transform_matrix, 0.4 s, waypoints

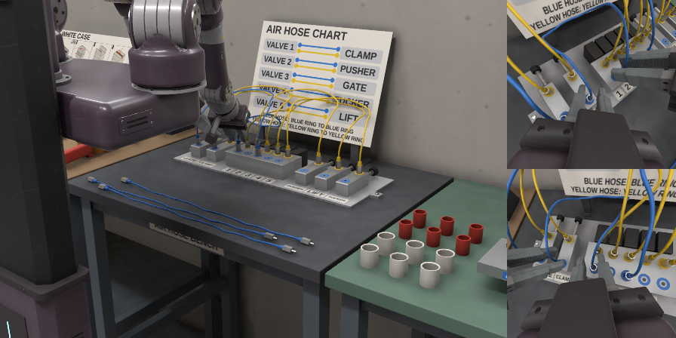R 563 86 93, 64 25 -73, 36 -93 -1, 24. L 558 167 86, 48 -50 -72, -71 -70 0, 23. Base. Camera -730 -1020 621, 73 59 -34, 63 -78 -2
right matrix: 0.683 0.357 0.638 0.563 0.251 -0.934 0.254 0.086 0.686 -0.014 -0.727 0.093; gripper: 0.024
left matrix: 0.506 -0.714 0.484 0.558 -0.514 -0.700 -0.495 0.167 0.692 0.002 -0.721 0.086; gripper: 0.023
base: 0.000 0.000 0.000

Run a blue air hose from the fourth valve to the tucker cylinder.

right matrix: 0.682 0.357 0.638 0.553 0.253 -0.934 0.252 0.083 0.686 -0.011 -0.727 0.100
left matrix: 0.509 -0.714 0.481 0.551 -0.514 -0.700 -0.496 0.174 0.690 0.005 -0.723 0.092
